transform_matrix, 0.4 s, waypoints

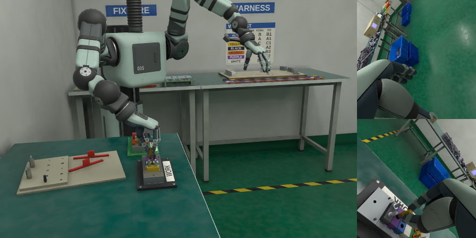R 565 -315 76, 5 6 -100, 62 78 8, 1, tips 13 29 105, 13 48 106, 6 37 59, -8 34 53. L 481 289 236, 0 0 -100, -100 0 0, 81, tips 13 10 103, 18 -89 104, 3 -89 105, -11 -90 102. Base. Camera 1299 -837 416, -73 63 -27, 66 75 -3
right matrix: -0.781 0.623 0.052 0.565 0.625 0.778 0.065 -0.315 0.000 0.083 -0.997 0.076; gripper: 0.001; thumb: 0.013 0.029 0.105; index: 0.013 0.048 0.106; middle: 0.006 0.037 0.059; ring: -0.008 0.034 0.053
left matrix: 0.000 -1.000 -0.002 0.481 -1.000 0.000 0.001 0.289 -0.001 0.002 -1.000 0.236; gripper: 0.081; thumb: 0.013 0.010 0.103; index: 0.018 -0.089 0.104; middle: 0.003 -0.089 0.105; ring: -0.011 -0.090 0.102
base: 0.000 0.000 0.000

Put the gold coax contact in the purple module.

right matrix: -0.780 0.623 0.051 0.565 0.625 0.778 0.065 -0.315 0.001 0.083 -0.997 0.074; thumb: 0.013 0.031 0.104; index: 0.014 0.046 0.105; middle: 0.006 0.037 0.060; ring: -0.008 0.034 0.054
left matrix: 0.000 -1.000 -0.001 0.481 -1.000 0.000 0.000 0.289 0.000 0.001 -1.000 0.236
